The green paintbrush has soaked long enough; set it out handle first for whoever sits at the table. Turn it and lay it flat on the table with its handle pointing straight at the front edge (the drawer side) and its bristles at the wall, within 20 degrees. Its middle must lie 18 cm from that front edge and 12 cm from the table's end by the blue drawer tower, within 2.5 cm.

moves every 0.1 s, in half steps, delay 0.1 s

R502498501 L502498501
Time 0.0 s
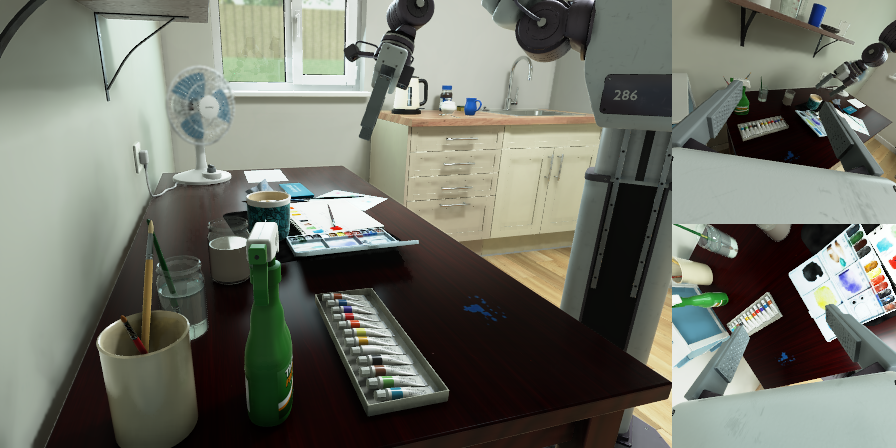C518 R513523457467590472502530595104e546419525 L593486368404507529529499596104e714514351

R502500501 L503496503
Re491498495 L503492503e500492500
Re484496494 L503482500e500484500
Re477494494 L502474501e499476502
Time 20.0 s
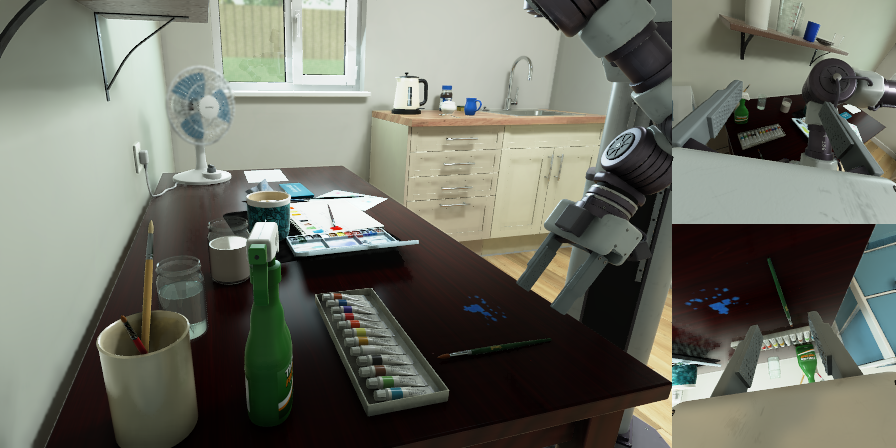C518 R572574390447583484528500404060e573469402 L594466368404507529529499596104e714494351

done
